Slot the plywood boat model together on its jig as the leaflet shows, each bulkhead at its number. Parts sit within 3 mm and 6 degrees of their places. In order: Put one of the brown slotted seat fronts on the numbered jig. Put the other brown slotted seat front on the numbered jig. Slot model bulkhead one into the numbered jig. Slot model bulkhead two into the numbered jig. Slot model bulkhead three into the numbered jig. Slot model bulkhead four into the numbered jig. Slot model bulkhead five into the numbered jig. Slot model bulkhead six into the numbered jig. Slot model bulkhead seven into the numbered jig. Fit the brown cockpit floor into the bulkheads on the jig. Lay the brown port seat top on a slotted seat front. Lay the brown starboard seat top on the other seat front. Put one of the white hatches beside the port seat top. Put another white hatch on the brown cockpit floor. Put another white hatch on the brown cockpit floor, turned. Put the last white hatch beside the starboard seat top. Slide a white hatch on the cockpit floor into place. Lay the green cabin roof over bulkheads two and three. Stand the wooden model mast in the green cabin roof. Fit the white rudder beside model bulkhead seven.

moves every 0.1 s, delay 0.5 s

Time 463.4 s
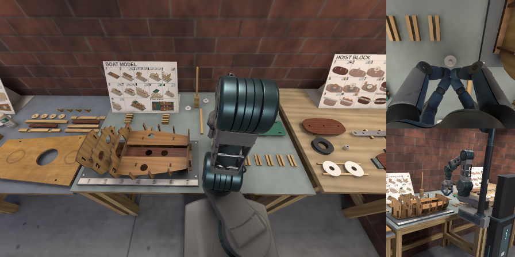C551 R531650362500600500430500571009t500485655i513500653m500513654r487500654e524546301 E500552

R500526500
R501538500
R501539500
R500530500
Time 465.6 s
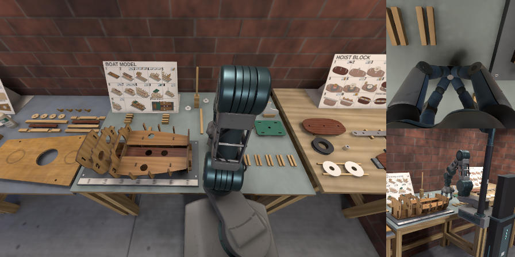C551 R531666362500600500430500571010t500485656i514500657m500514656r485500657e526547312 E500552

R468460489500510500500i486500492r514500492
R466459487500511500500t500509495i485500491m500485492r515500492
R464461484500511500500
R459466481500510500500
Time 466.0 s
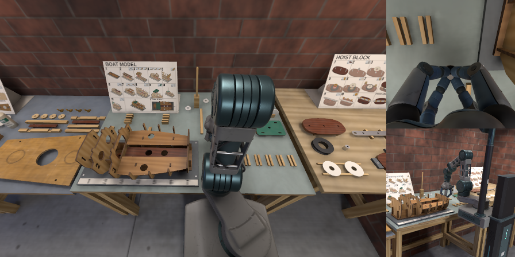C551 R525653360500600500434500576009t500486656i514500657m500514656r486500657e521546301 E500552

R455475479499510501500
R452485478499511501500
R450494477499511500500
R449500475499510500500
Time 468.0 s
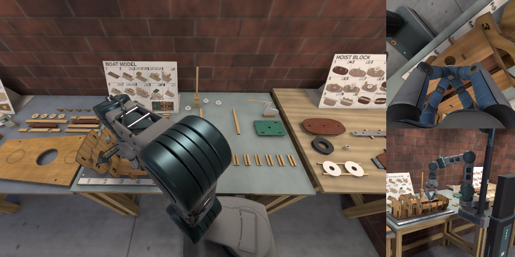C551 R450636321500600500488500599008t500486656i513500656m500514656r486500657e499546274 E500552

R497509497499500499500
R494518494
R494521495
R498518498
R501514499
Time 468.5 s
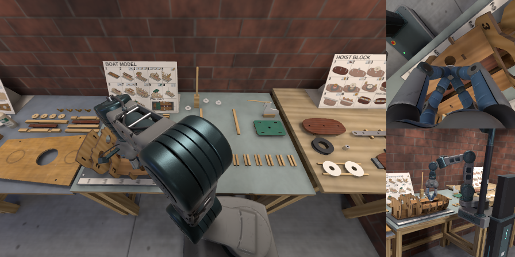C551 R450636321500600500488500599008t500486656i513500656m500514656r486500657e500546274 E500552

R500509500
R500507500
R500506500
R501505500
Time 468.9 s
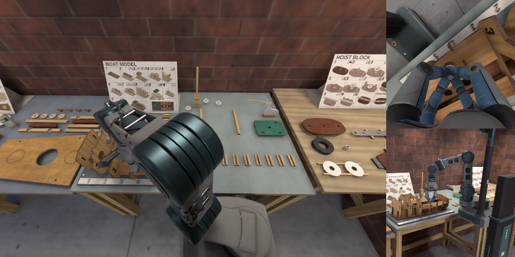C551 R448642319501600499488501599008t500486656i513500656m500514656r486500657e496546277 E500552

R500506500
R500506500
hold
hold
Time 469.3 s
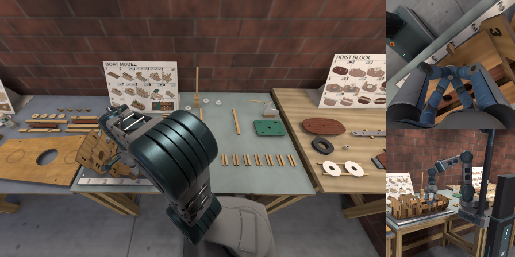C551 R448646319501600499488501599008t500486656i513500656m500514656r486500657e495547277 E500552

R500499500e497500497
R500492500
R501488502
R505488504
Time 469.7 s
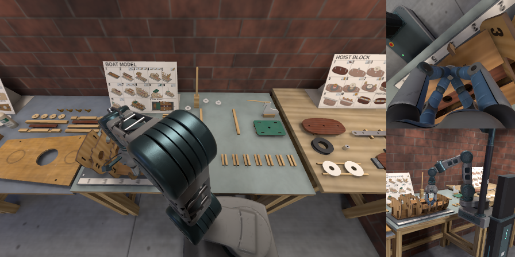C551 R448647319500600500488500599008t500486656i513500655m500513656r486500657e495547278 E500552

R504493505501500500500
R503497503
hold
hold
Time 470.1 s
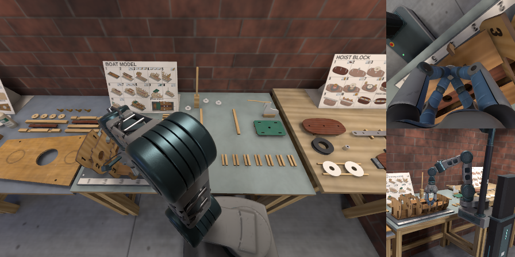C551 R448645319501600500488501599008t500486656i513500656m500514656r486500657e496546276 E500552

hold
hold
R498503497
R497507495
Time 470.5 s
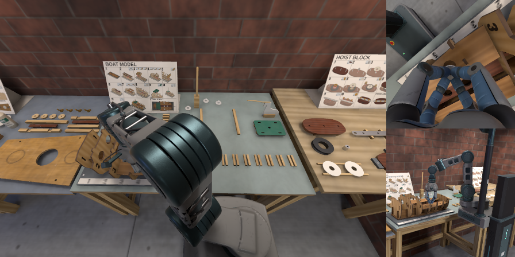C551 R450642321501600500488500599008t500486656i513500656m500514656r486500657e497546275 E500552

R498509496
R500508499t500509495i486499492r515499491
R500506500
R500506500
R500506500
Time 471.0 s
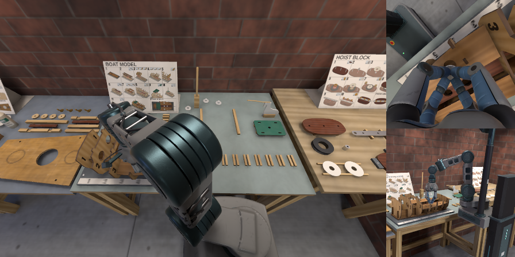C551 R449643320501600500488500599008t500486656i513500656m500514656r486500657e496546275 E500552

R500505500
hold
hold
Rt500507497i489499495m500488494r511499495
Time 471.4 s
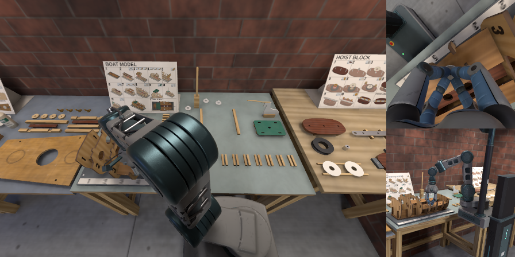C551 R449646319501600500488500599008t500486656i513500656m500514656r486500656e495547276 E500552

Rt500502499i496500498m500496498r504500498
Rt500499500i501500500m500501500r499500500
R501501500t500497500i503500500m500503500r497500500
hold
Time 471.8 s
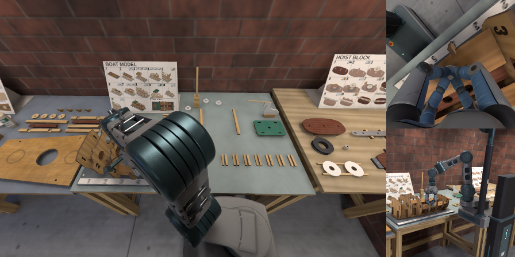C551 R449648319501600500488500599008t500486656i513500656m500514656r486500656e494547277 E500552

hold
R500499500
R500490500m500501500
R501480502i502500500m500502500r498500500
R506480511500498500500t500498501i503500501m500503501r497500501
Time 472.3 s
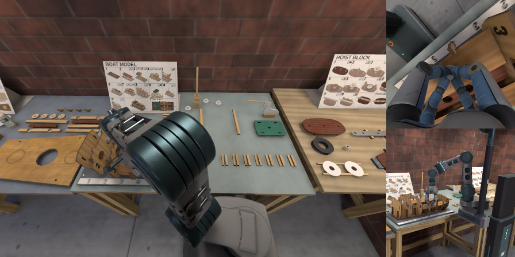C551 R449648319501600500488500599013t500484656i515500656m500516656r484500656e494547277 E500552

R511485522500497500500i503500501
R516490532500496499500t500497501m500502501
R520492538501496499500i502500501
R524492543501495500500r499500500
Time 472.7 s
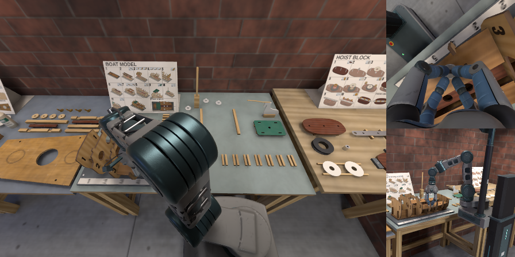C551 R449644319501600501488500599015t500483656i517500656m500517656r483500656e496546275 E500552

R528491546501494500500m500501500
R530491547501494500500
R531491546502495500500
R532493545502495500500
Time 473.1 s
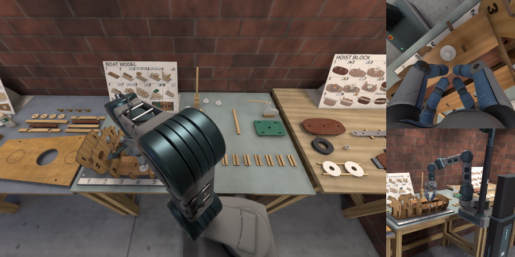C551 R455639331501600501483499598020t500480657i519500657m500519657r481500657e498546280 E500552

R532494545502494500500
R532496545502494500500
R532498545502494499500
R533500544502494499500
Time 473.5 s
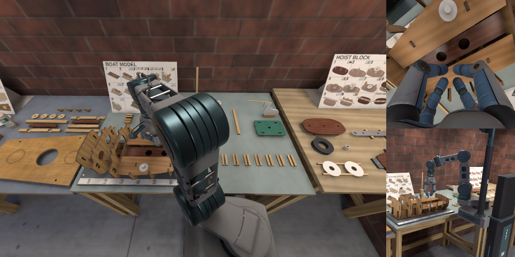C551 R467635351500600503474498597021t500480657i520500658m500520657r480500657e502547290 E500552

R533501544502493500500e508506529
R534503544503493500500
R534505543503494500500
R535507543502494499500
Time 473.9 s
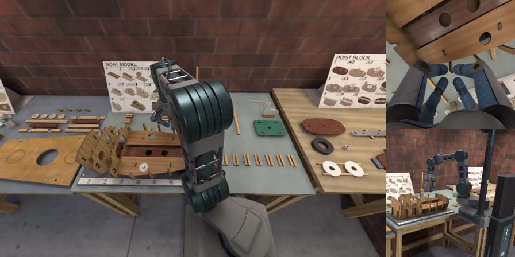C551 R480633370500600505466496594021t500480657i520500658m500520657r480500657e505548302 E500552

R535508542502494499500
R535510541503493499500
R536510541503493500500
R537511541503493500500
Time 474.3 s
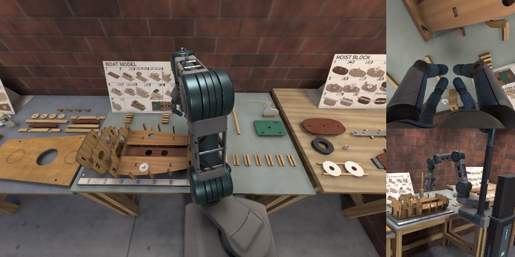C551 R494634388500600507457493590021t500480657i520500658m500520657r480500657e510550316 E500552

R537512540503493499500
R537512539504493499500
R537512538504493499500
R538513537504493499500
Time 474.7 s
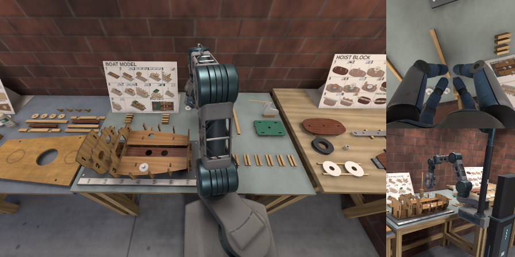C551 R509638406500600510448492585022t500480657i520500658m500520657r480500657e516555330 E500552

R539514537504492499500
R539514536504492499500
R537514533504493499500
R524510522503495499500
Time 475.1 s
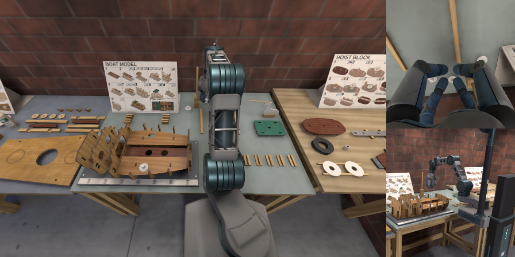C551 R525643423500599514440489579022t500480657i520500658m500520657r480500657e525563344 E500552

R510504510
hold
hold
hold
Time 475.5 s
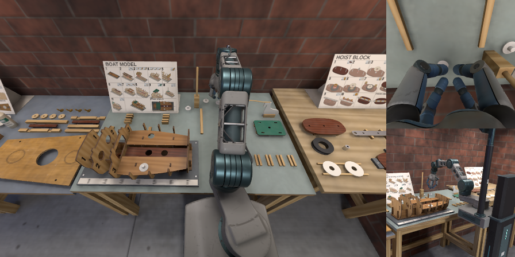C551 R541649438500598518431487571022t500480657i520500658m500520657r480500657e536573355 E500552

R501518503
R502536506501500500500
R502542508
R501535507
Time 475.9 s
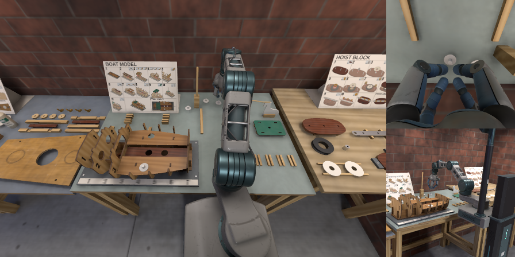C551 R543650440500598519429486570022t500480657i520500658m500520657r480500657e538576357 E500552

R500521504
R499510502
hold
hold
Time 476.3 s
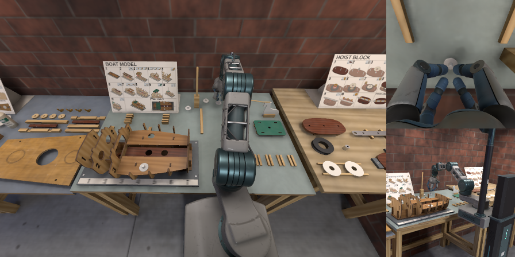C551 R544662442500598520430486570022t500480657i520500658m500520657r480500657e538580360 E500552

hold
hold
Rt500504500i495500500m500496500r504500500
hold
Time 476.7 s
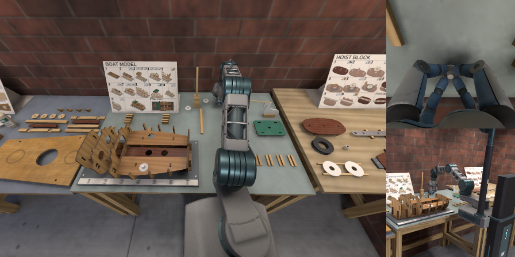C551 R544668444500598520429486569021t500480657i520500658m500520657r480500657e539584362 E500552

Rt500504500i495500500r504500500
Rt500501500i499500499m500501500r501500500
Rt500504498i492500496m500494497r507500497
Rt500509495i485500492m500487493r513500493
Rt500512493i481500489m500482490r518500490
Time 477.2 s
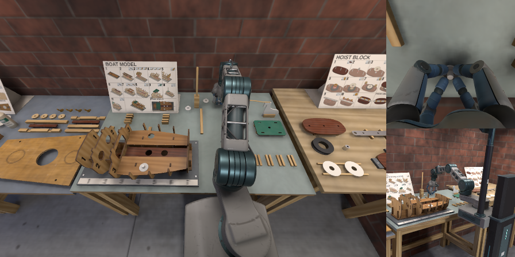C551 R544668444500598520429486569017t500482657i518500658m500518657r482500657e539584361 E500552

Rt500509495i484500491
R501495499t500504498i490500495m500492496r509500495
R500484496
R497477492
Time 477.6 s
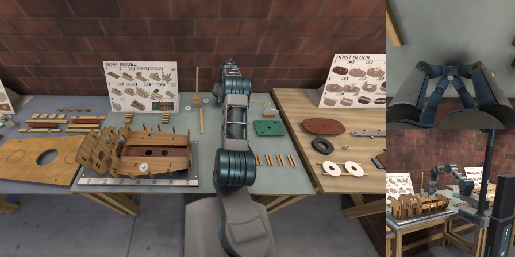C551 R544668444500598520429486569012t500485656i515500657m500516656r485500657e539584361 E500552

R490477488499501500500
R483480482498501500500
R477482476497501500500e481480483
R471482471496500500500
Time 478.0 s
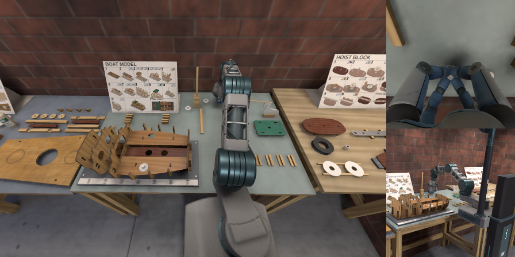C551 R544665443500598520430486570009t500486655i513500656m500514655r486500656e539582360 E500552

R466482467496500501500i489500494m500491495r510500495
R466482465496501501500t500506497i487500493m500489494r512500493
R467482463496501500500t500507497i486500492m500487493r514500493
R467483462496501500500t500507496i485500491m500486493r514500492
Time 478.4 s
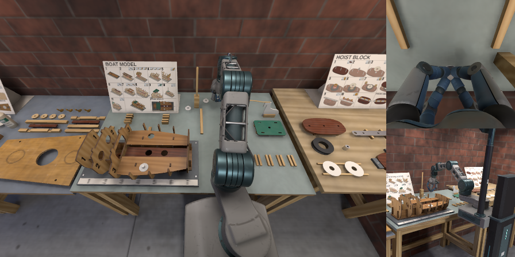C551 R538656436500598518430487571009t500486655i513500656m500514655r485500656e533573354 E500552

R467483462496500500500
R469483461496500500500
R469484460i485500492
R470485459497501500500t500507497
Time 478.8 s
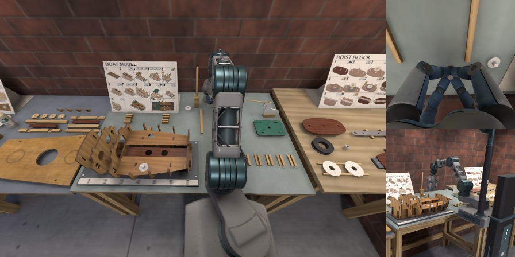C551 R524649421500599514431490572009t500486655i513500656m500514655r486500656e525563343 E500552

R470485459497501500500
R471486459497500500500
R471487458497500500500
R471488456497500500500e486491465
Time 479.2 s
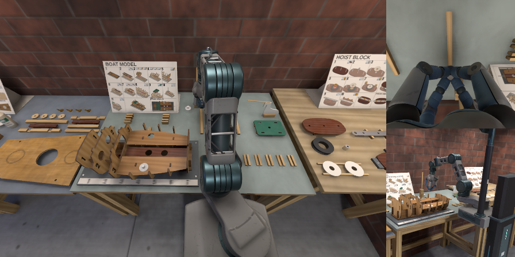C551 R511642405500599510431492572009t500486655i513500656m500514655r486500656e518555330 E500552

R472489456
R472492456498499500500
R472495456497499500500t500506497i487500492m500488493r512500493
R471498456t500505498i488500494m500490495r511500495
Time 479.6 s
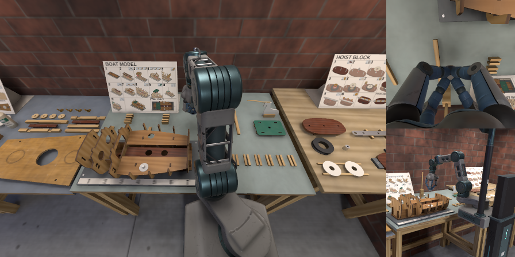C551 R498636387500600507432495573009t500486655i513500656m500514655r486500656e512550315 E500552

R470501456498499500500t500506497i487500492m500488493r512500493
R471505458498499499500t500507496i485500491m500486492r514500492
R472509460t500506497i487500493m500488494r513500493
R474513465498499500500t500503499i490500495m500492496r509500496
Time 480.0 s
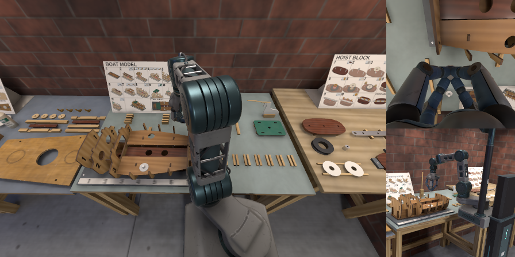C551 R487633369500600505431496572009t500486655i513500656m500514655r486500656e508547300 E500552

R477517470
R485516481t500505498i488500494m500490495r511500495
R493510491t500504498i490500495m500492496r509500495
Rt500505497i488500494m500490495r511500494
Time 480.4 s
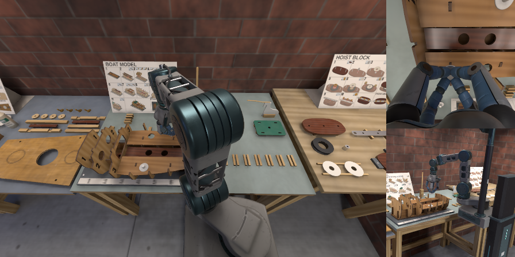C551 R474635351501600503431498572009t500486655i513500656m500514655r486500656e506546288 E500552

R500501500t500504498i490500495m500491496r509500495
hold
hold
hold
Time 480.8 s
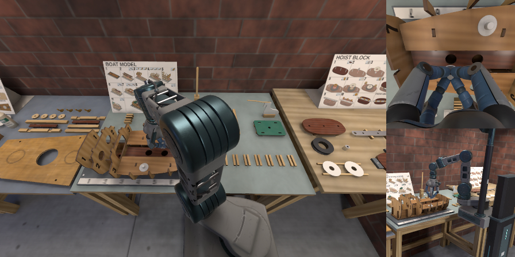C551 R468641342500600502430499571009t500486656i513500656m500514656r485500656e504546286 E500552

R501509496
R501517492
R500520494
R500519498t500505497i488500493m500489494r511500494
R500514500t500504498i489500494m500490495r510500495
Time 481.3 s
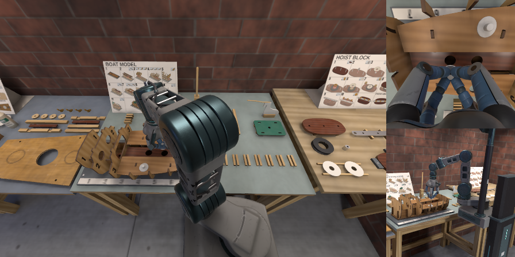C551 R468641342500600501430499571009t500486656i513500656m500514656r485500656e504546286 E500552

R500509500
R500506499i490500494m499491495r509500495
R501506500
R500506500
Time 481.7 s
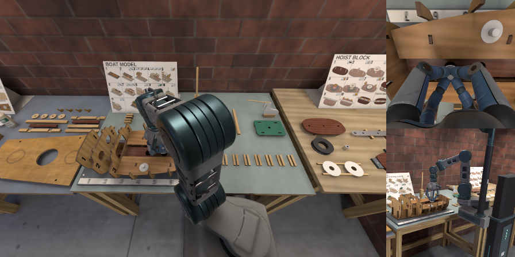C551 R468649340500600501430499571009t500486656i513500656m500514656r485500656e502546287 E500552

R500505500
R500503500
Ri489500495r510500495
Rt500505498i487500494m499489494r512500494
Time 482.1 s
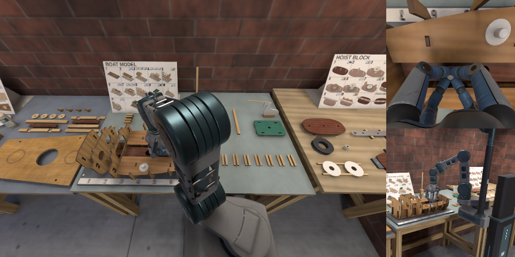C551 R468652340500600501430499571009t500486656i513500656m500514656r485500656e501547289 E500552

Rt500507497i486500493m499487493r513500493
Rt500507496i485500491m499486492r514500492
R500500500m499486492
Rm499486492
Ri485500492
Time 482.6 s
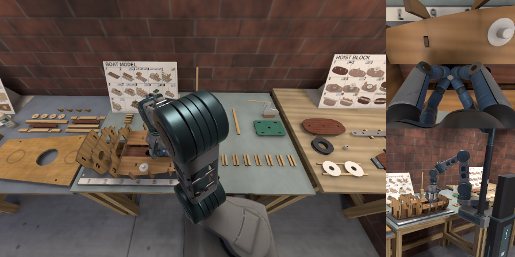C551 R468653340500600501430499571009t500486655i513500656m500514655r486500656e501547290 E500552

hold
Rt500504498i491500495m500492495r509500495
Rt500501499i498500499m500499499r501500499
Rt500498500i502500500m500502500r498500500
Rr498500500
R500497500
R500487500
R500482500
R500488500
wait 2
